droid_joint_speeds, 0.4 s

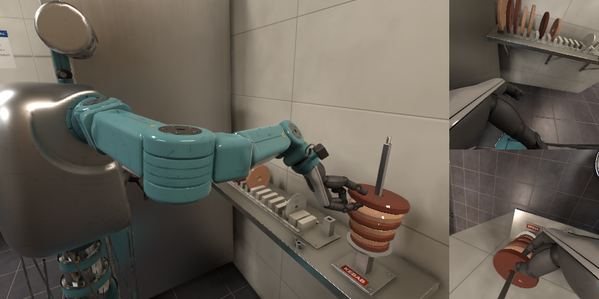R joints 109 100 -109 105 45 -62 -117, 424 -689 238, 67 -73 -14, -14 6 -99, 3, tips 16 39 124, 15 70 126, 6 45 63. L joints -23 15 -20 144 24 -79 53, 227 50 55, -29 -70 -65, -90 -3 44, 96, tips 15 12 123, 21 -106 124, 4 -106 125. Torso joints 314. Base. Camera -135 -791 509, 70 65 -31, 68 -73 -2

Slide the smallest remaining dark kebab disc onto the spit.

[0.00, 0.00, 0.00, 0.00, 0.00, 0.00, 0.00, 0.94, 0.000, -0.003, 0.000, 0.000, 0.004, 0.001, 0.000, 0.000, 0.000, 0.00, 0.00, 0.00, 0.00, 0.00, 0.00, 0.00, 0.00, 0.000, 0.000, 0.000, 0.000, 0.000, 0.000, 0.000, 0.000, 0.000, 0.000, 0.000, 0.000, 0.000]
